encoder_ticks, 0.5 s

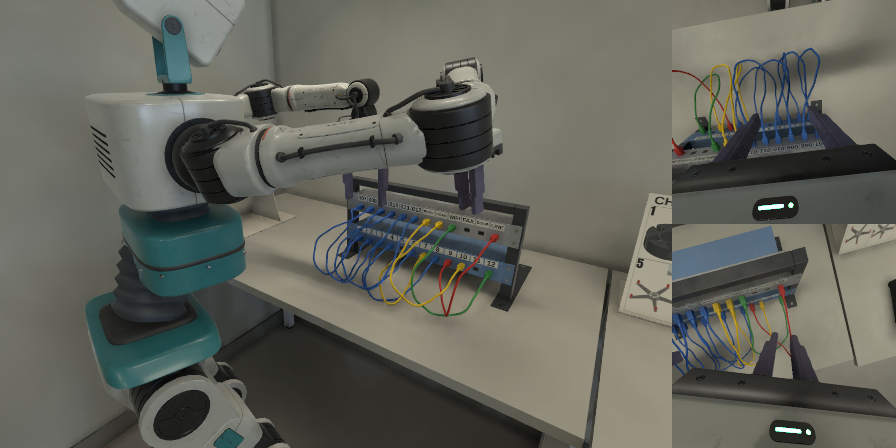R joints 110 58 -97 95 -90 89 -135, 536 -342 278, 26 -4 -96, -15 -99 0, 23. L joints 100 -3 -88 68 -86 94 86, 488 -68 237, 8 2 -100, -26 97 0, 90. Torso joints 340. Base. Camera -152 -754 530, 58 73 -36, 78 -62 0
3300,2709,949,3128,1027,3057,515,23,3185,2010,1042,2821,1067,3122,3031,90,340,0,0,2048

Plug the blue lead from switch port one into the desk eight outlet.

3183,2773,952,3169,948,2789,270,22,3185,2008,1041,2817,1065,3122,3029,37,340,0,0,2048
